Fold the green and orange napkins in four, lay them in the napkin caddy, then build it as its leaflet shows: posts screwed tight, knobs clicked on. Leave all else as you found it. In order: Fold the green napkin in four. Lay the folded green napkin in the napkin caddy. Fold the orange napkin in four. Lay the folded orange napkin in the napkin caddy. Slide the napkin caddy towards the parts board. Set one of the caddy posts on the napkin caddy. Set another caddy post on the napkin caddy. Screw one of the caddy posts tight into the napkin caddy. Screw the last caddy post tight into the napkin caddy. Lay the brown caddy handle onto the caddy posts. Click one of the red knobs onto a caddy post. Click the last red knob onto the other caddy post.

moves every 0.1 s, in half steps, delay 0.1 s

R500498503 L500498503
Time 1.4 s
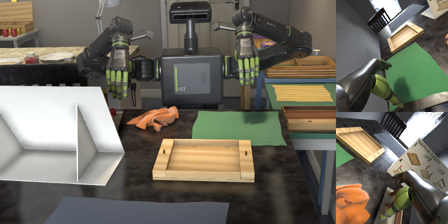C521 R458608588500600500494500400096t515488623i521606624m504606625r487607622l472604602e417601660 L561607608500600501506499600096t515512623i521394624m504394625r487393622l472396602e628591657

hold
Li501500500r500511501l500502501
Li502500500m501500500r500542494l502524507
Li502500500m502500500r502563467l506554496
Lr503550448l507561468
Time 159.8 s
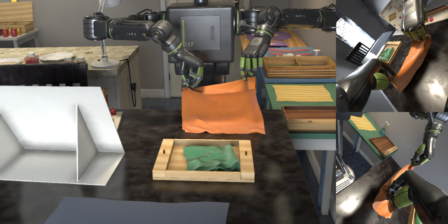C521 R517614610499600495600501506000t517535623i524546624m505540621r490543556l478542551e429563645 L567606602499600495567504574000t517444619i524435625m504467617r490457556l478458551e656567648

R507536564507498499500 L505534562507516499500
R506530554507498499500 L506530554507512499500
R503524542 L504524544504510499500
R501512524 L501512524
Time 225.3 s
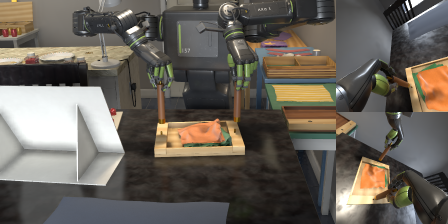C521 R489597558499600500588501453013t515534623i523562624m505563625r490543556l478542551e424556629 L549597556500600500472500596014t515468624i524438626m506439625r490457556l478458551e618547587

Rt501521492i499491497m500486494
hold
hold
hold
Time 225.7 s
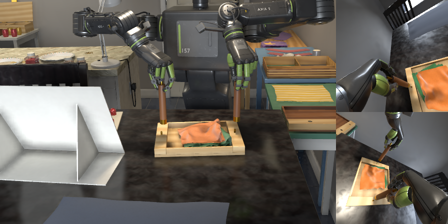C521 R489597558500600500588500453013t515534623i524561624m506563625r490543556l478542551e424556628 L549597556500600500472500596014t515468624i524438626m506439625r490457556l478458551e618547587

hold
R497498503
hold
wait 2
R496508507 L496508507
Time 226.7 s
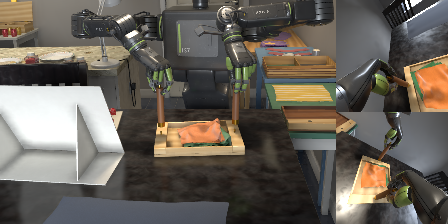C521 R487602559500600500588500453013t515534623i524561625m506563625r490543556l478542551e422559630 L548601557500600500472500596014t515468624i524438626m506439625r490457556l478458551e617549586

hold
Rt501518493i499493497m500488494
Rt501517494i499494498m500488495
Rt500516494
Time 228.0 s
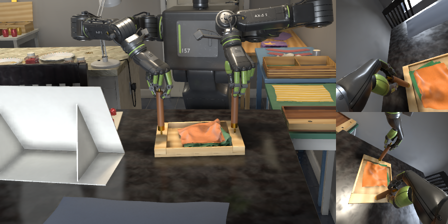C521 R487603559500600500588500453013t515534624i524562625m506563625r490543556l478542551e422559630 L547603558500600500472500596014t515468624i524438626m506439625r490457556l478458551e617550586

R499506501 L500504503
R500506503 L500506503
R500504503 L500506503
R499504504
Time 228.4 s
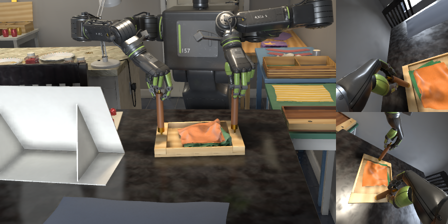C521 R486604559500600500588500453013t515534624i524562625m506563625r490543556l478542551e422560630 L547604558500600500472500596014t515468624i524438626m506439625r490457556l478458551e617550586

L500500503t501487496i498511496
hold
L500500500
Lt502485496
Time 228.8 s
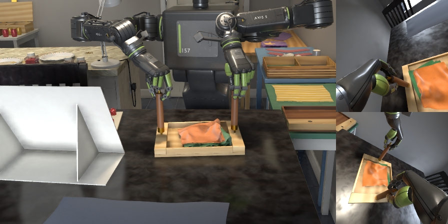C521 R486604559500600499588500453013t515534624i524562625m506563625r490543556l478542551e422560630 L547605558500600500472500596014t515468624i524439625m506439625r490457556l478458551e617551585

R501502501 Lt502485495i498511496
R500498503 L500502503
R500492503 L500506503
hold
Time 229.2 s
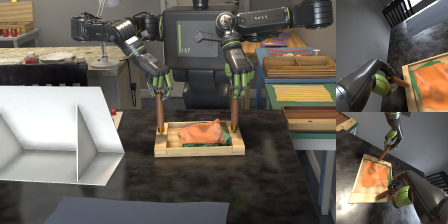C521 R486604559500600500588500453013t515534624i524562625m506563625r490543556l478542551e422560630 L547605558500600500471500596014t515468624i524439625m506439624r490457556l478458551e617551585

Lt502483495i498512496m500504499
Lt503482494i497513496m500505499
Lt503481494
Lt503482494
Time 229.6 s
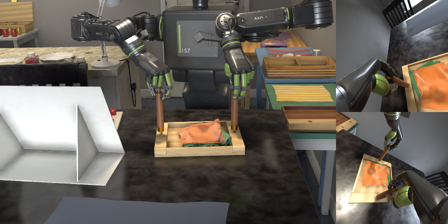C521 R486604559500600500588500453013t515534624i524562625m506563625r490543556l478542551e422560630 L547605558500600500471500596013t515468624i524439625m507439625r490457556l478458551e617551585

L501498504t503483494i498512495
L503494503t503484495i498512496m500504498
L500494500t502485495
L501494499i498511496
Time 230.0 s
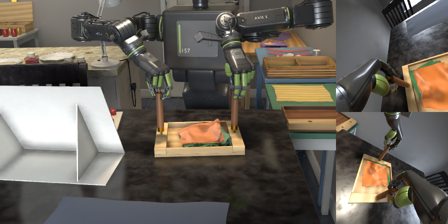C521 R486604559500600500588500453013t515534624i524562625m506563625r490543556l478542551e422560630 L547604557500600500472500596014t515468624i524438625m507439625r490457556l478458551e617551586

Rm500487494 Lt502485496m500504499
R501498504 L500498503
R501502504 L499500501
R500504503 L499502501
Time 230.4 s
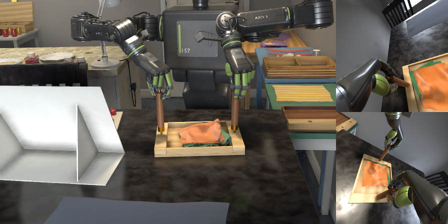C521 R487604559500600500588500453013t515534624i524562625m506563625r490543556l478542551e422560630 L548604557500600500472500596014t515468624i524439625m507439625r490457556l478458551e617551586

R499504501 L500504503t502486496i498510497m500503499
R499504501 L500506503t502488496
Li499509497m500502499
R501500501 Lt502489497
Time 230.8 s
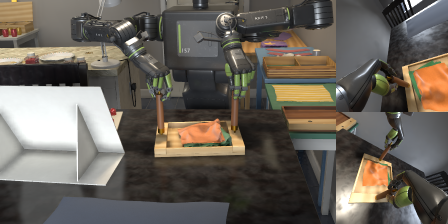C521 R486605559500600500588500453013t515534624i524562625m506563625r490543556l478542551e422561630 L547605557500600500472500596014t515468624i524438625m507439625r490457556l478458551e617551585

R501498501 Lt502488497i498510497
Lt502486496i498511496m500504499
L501504504t503485495
L501498504
L501494504
L501494504
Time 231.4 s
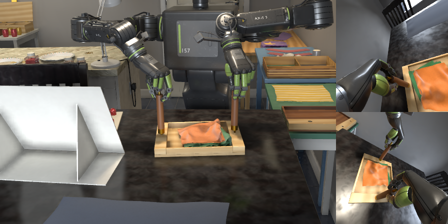C521 R486605559500600500588500453013t515534624i524562625m506563625r490543556l478542551e422561630 L547605557500600500472500596014t515468624i524439625m507439625r490457556l478458551e617551585

hold
hold
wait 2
L501498501
L503500500
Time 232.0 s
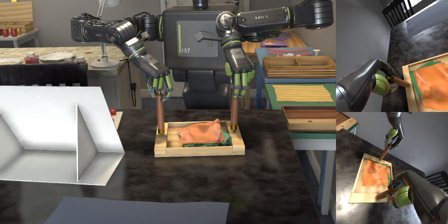C521 R486605559500600500588500453013t515534624i524562625m506563625r490543556l478542551e422561630 L548604557500600500472500596014t515468624i524439625m507439625r490457556l478458551e617551586

L501502501
L500504503
L499506504
hold
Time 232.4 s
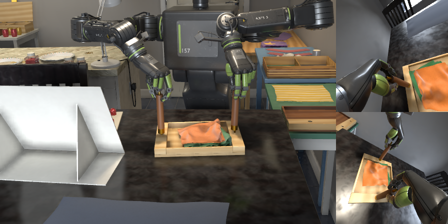C521 R486605559500600500588500453013t515534624i524562625m506563625r490543556l478542551e422561630 L548605557500600500471500596014t515468624i524439625m507439625r490457556l478458551e617551586

hold
hold
L501498501t503485495i497512496m499504498e499492501
L501492501
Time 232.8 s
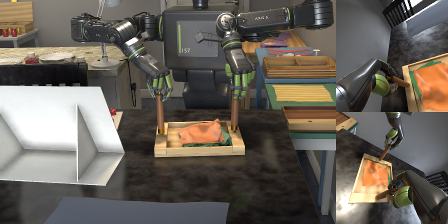C521 R486605559500600500588500453013t515534624i524562625m506563625r490543556l478542551e422561630 L548605557500600500471500596014t515468624i524439625m507439625r490457556l478458551e617551586

L501490504t503484495
L501492504m500504498
hold
Lt502483495m500505498
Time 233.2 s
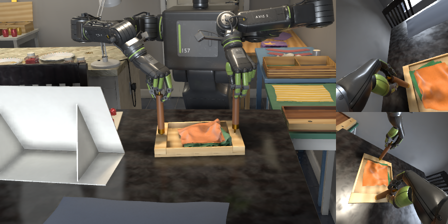C521 R487605559500600500588500453013t515534624i524562625m506563625r490543556l478542551e422561630 L548604557500600500472500596014t515468624i523438625m506440624r490457556l478458551e617550586

hold
Li498513495
hold
L497498500t503484495i498512496m500504498
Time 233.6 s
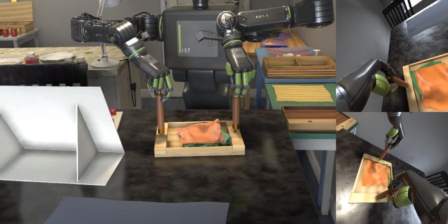C521 R486605559500600500588500453013t515534624i524562625m506563625r490543556l478542551e422561630 L548604557500600500472500596013t515468624i523438625m506440625r490457556l478458551e617550586

L494500500t503485495
hold
Lt502485496m501503499
hold
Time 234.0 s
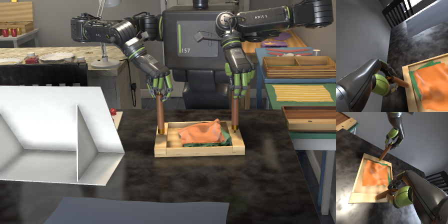C521 R486605559500600500588500453013t515534624i524562625m506563625r490543556l478542551e422561630 L547604557500600500472500596014t515468624i523438625m506440624r490457556l478458551e617550586

hold
L499498504
L497498506t502487496i499510497m500503499
Lt502488496m500502499
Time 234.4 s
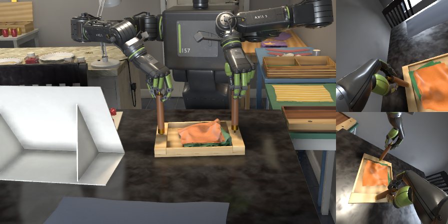C521 R487605559500600500588500453013t515534624i524562625m506563625r490543556l478542551e422561630 L547604557500600500471500596014t515468624i524438625m507439625r490457556l478458551e616550586

Lt502489497i498509497
Rt501517494i499495498m500486493 Lt502490497i498509497
hold
L499498501
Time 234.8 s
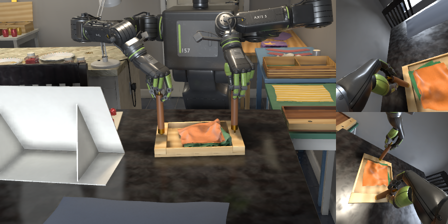C521 R486605559500600500588500453014t515534624i524562625m507563625r490543556l478542551e422561630 L547604557500600500472500596014t515468624i524438626m507439625r490457556l478458551e616550586

Rt501518493 L499500501t502489497i498510497
Rt501519493i499494499m499486493 L500502503
L500502503
Rt501520492i498493498 L500502503
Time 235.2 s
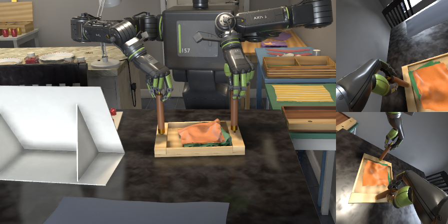C521 R486605559500600500588500453014t515534624i524562625m507563625r490543556l478542551e422561630 L547605557500600500472500596014t515468624i524438626m507439625r490457556l478458551e616550585

L500504503
Rt501519493i499494498 L500506503
hold
hold
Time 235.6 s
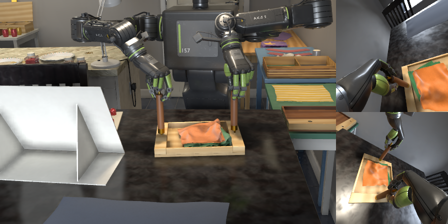C521 R486605559500600500588500453013t515534624i524561625m506563625r490543556l478542551e422561630 L547605557500600500472500596014t515468624i524438626m507439624r490457556l478458551e616550585

L503498503t502488497
L503492503
Rt500518493i499495498 L506492503
L506494503
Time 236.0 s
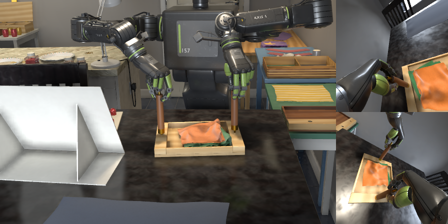C521 R486606559500600500588500453013t515534624i524561625m506563625r490543556l478542551e422561630 L547604557500600500472500596014t515468624i524438626m507439625r490457556l478458551e616550585

hold
L501498504t502490497i498509497m500502500
Rt501521492i498494498 Lm500501500
Lt502491497
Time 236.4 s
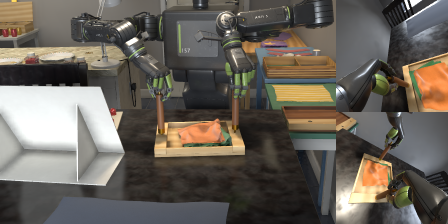C521 R487605559500600500588500453013t515533623i524561625m506563625r490543556l478542551e422561630 L548604557500600500472500596014t515468624i524438626m507439625r490457556l478458551e617550586

Rm499485492 Li499508497
Ri499493498
Rt501522491 Lt502488497i499509497m500503499
L499498501t502486496i498510497
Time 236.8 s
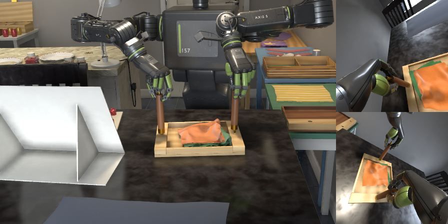C521 R486605559500600500588500453013t515534623i523561625m506563624r490543556l478542551e422561630 L548604557500600500472500596015t515469624i524438625m506439625r490457556l478458551e617550586

L497498500t502485495i498511496m500504498
hold
Lt502487496
hold
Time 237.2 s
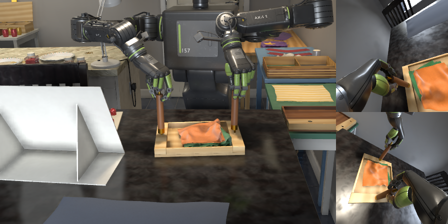C521 R486605559500600500588500453013t515534623i524561625m506563624r490543556l478542551e422561630 L547604557500600500472500596014t515468624i524439625m507439625r490457556l478458551e617550586

Lt503485496
L500498503
Rt500521492 L500500503
L500502503
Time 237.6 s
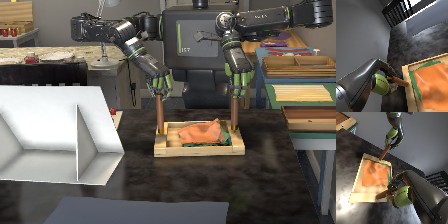C521 R486605559500600500588500453013t515534623i524561625m506563624r490543556l478542551e422561630 L547605557500600500472500596014t515468624i524439625m507439625r490457556l478458551e617550586

Lt503486496
L500502503t503487496i498510497m500503499
L500504503
Rt501520492i499494498 L500506503
Lt502488496
hold
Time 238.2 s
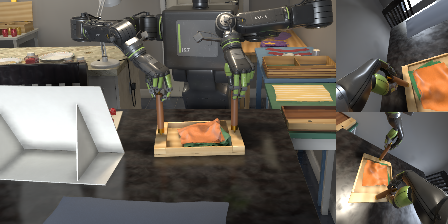C521 R486605559500600500588500453013t515534623i524561625m506563624r490543556l478542551e422561630 L547605557500600500472500596014t515468624i525439625m507439625r490457556l478458551e617551585

hold
L501494504t503485496i497511496
L501482504500502500500t503484495m500504499
L501472501500516500500t503483495
L501470501500536500500t503484495
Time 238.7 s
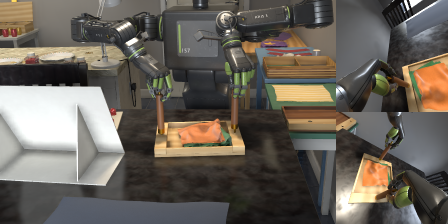C521 R486606559500600500588500453013t515534623i524561625m506563624r490543556l478542551e422561630 L547603557500600500473500596014t515468624i524439625m507439625r490457556l478458551e617550586

L500474503500564500500t503485495
L501480501500586500500e571518540
L503488500500596500500e571528543
L501492499500598500500t502486496i498511497m499503499e556530537
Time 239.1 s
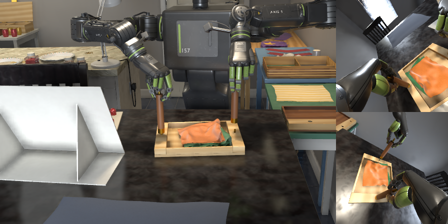C521 R486605559500600500588500453013t515534623i524561625m506563624r490543556l478542551e422561630 L547598557501600501524499597014t515468624i524438625m507439625r490457556l478458551e628552592

L500496500499590501500
L500496500499580501500t502487496
L500498500499560501500i498511496
L499498501500540503500t502488497i499510496
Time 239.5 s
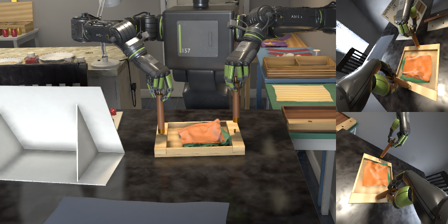C521 R487605559500600500588500453013t515534623i524561625m506563624r490543556l478542551e422561630 L548598556500600500580500560014t515468624i523438626m506439625r490457556l478458551e637559598

L497498503500522500500t502489497m501502499
L499496501500508500500
Li498509497
hold
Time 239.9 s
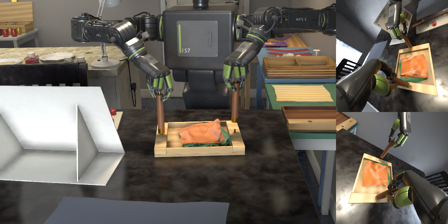C521 R487605559500600500588500453013t515534623i524561625m506563624r490543556l478542551e422561630 L548598556500600500585500552014t515468624i524439625m507439625r490457556l478458551e637560598

L499500504
L500510503t502487496m500503499
L499522501
L499524501
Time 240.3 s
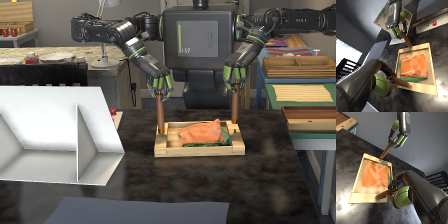C521 R487605559500600500588500453013t515534623i524561625m506563624r490543556l478542551e422561630 L548600556500600500585500552014t515468624i524439625m507439625r490457556l478458551e638561598

L499520504
L499512504
L499506504
hold
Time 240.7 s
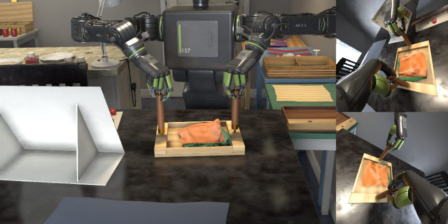C521 R487605559500600500588500453013t515534623i524561625m506563624r490543556l478542551e422561630 L547604556500600500585500552014t515468624i524438625m507439625r490457556l478458551e638562598

hold
hold
L500498500
hold
hold
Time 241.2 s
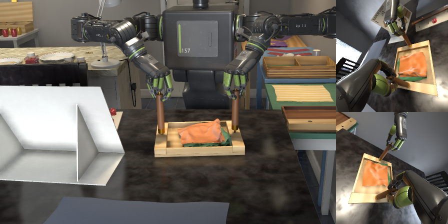C521 R487605559500600500588500453013t515534623i524561625m506563624r490543556l478542551e422561630 L548604556500600500585500552014t515468624i524438625m507439625r490457556l478458551e638562598

L500500503
L500502503
L499502504
L497502503
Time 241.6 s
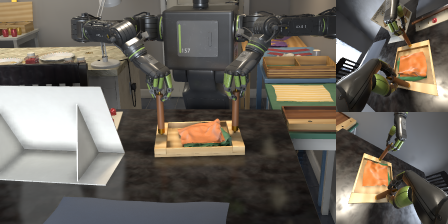C521 R487605559500600500588500453013t515534623i524561625m506563624r490543556l478542551e422561630 L548605556500600500585500552014t515468624i524438625m507439625r490457556l478458551e638562598

L499502501
hold
hold
L499498504
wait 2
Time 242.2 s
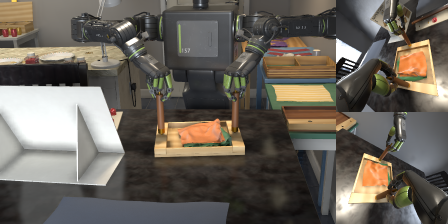C521 R487605559500600500588500453013t515534623i524561625m506563624r490543556l478542551e422561630 L547606556500600500585500552014t515468624i524438625m507439625r490457556l478458551e638562598

R500502503 L500502503
R500506503 L500504503
R499506504 L500504503
Re501496499 L499502501
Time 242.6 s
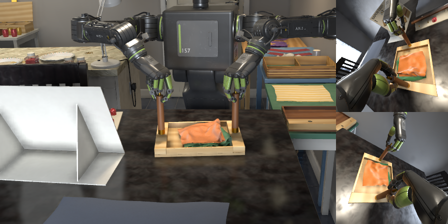C521 R487607559500600500588500453013t515534623i524561625m506563624r490543556l478542551e422561630 L547607556500600500585500552014t515468624i524438625m507439625r490457556l478458551e638563598

R499500501 L499502501
Rt500520492
hold
Rt500521492i498493498
R499498501500506500500 L500502503500504500500
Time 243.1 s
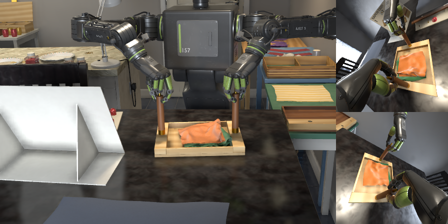C521 R487607559500600500588500453013t515534623i524561625m506563624r490543556l478542551e422561630 L547607556499600500585501553014t515468624i524438625m507439625r490457556l478458551e638563598

R499498501500534500500 L500502503500520500500
R500500503500564500500 L500502500501536499500
R499500504500578500500e496444521 L499502501500544497500t502487496i498510496m499504498e490500490
R497500503500578500500 L499502501499546499500
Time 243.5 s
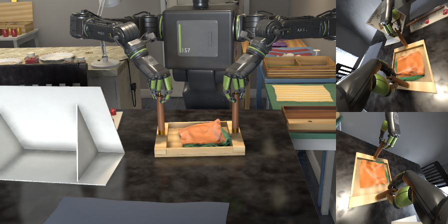C521 R487607559500600500569500428013t515534623i523561625m506563624r490543556l478542551e420553633 L547607556500600500593500537014t516468624i524438625m507439625r490457556l478458551e637563597

R497500503500578500500 L501502501500546500500t502486496i498511496
R497500503500580500500 L501502501500546500500t502484495i498513496m500505498
R497500503500584500500 L499502501501546499500t501482494i498514496m500506498
R497500503500590500500 L499502501500552497500i498515495
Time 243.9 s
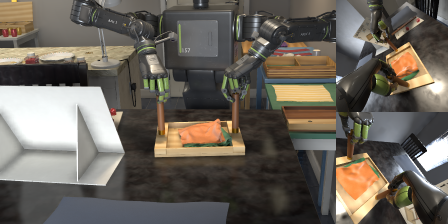C521 R487607559500600500525500403013t515534623i523562625m506563624r490543556l478542551e424546633 L548607556499600500600501508013t516467624i524437625m506439624r490457556l478458551e635564595

R497502503500598500500 L500502503499556499500t501483494
R497502503503602500500 L500504503500558500500t501484495i497513495m500505498e460502472
R494502503503604500500e585486452 L500504503501560499500
R494502503501602501500 L500502503500558497500t501486496i497512496m500504498
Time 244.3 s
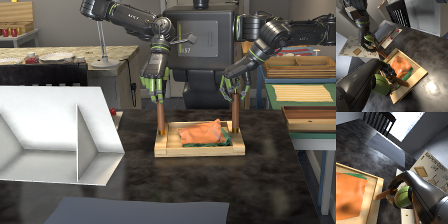C521 R488607559501600499448500414013t515534623i523562625m506563624r490543556l478542551e441540623 L547607556499600500593501463013t516467624i524438625m506440625r490457556l478458551e626565588

R494502503501602501500 L499502501500558497500i498513496m500505498
R494502506503596500500e575514462 L500502503500554497500
R494502506503584500500e565516469 L500502503500548497500
R496502507503554500500 L500502503499532499500
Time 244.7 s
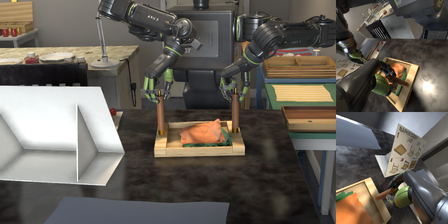C521 R487606558500600499405500469013t515533624i523561625m506562624r490543556l478542551e456541615 L547606556500600500571500430013t515467624i524437625m506439625r490457556l478458551e617565583

hold
hold
Rt499518494i499496499m500489495 Lt501490497i498510497m500504499
R496502507503498500500t500507498i500498499m500496498 L501504501501498499500t501496499i499504499m500501499
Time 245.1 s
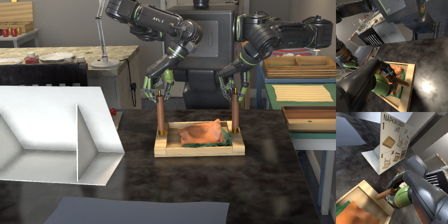C521 R487606558500600499401500485013t515533624i523561625m506562624r490543556l478542551e458542614 L547607556499600500564500423013t515467624i524438625m506439625r490457556l478458551e616565582

R497502506503496500500t500499500i500501500m500501500 L501504501501496499500t500501500i500499500m500499500
R497502506501490499500t500497500i500503500m500503500 L501504501499490499500t500503500i500497500m500497500
R497502506501460499500t499496500i500505500m500505500 L501502501499462499500t500505500i500495500m500495500
R500498506500428500500t499494500i500507500m500506501r500500503l500500502 L500498503500428500500t500507500i500493500m500493500r500501502l500501503
